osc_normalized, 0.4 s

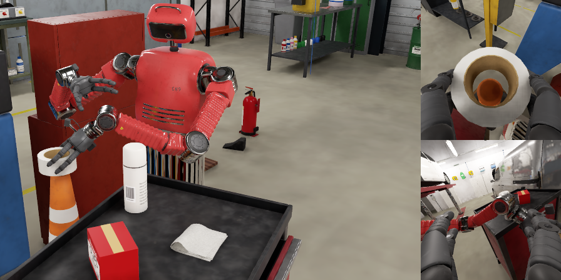R 424 -85 273, 37 92 -10, 88 -39 -28, 126, tips 18 -74 147, 18 74 147, -18 74 147, -18 -74 147. L 609 -116 82, 35 -65 -67, -88 -47 0, 120, tips 18 68 148, 18 -67 147, -18 -67 148, -18 68 147. Camera 1801 1059 816, -83 -41 -38, -45 89 3

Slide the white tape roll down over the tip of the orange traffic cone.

[0.000, 0.000, 0.000, 0.000, 0.000, 0.000, -1.00, 0.000, 0.000, 0.000, 0.000, 0.000, 0.000, 0.000, 0.000, 0.000, 0.000, 0.000, 0.000, -0.007, 0.034, -0.053, 0.000, 0.000, 0.000, -0.67, 0.000, 0.011, 0.001, 0.000, -0.007, 0.000, 0.000, -0.007, -0.006, 0.000, 0.013, 0.000]
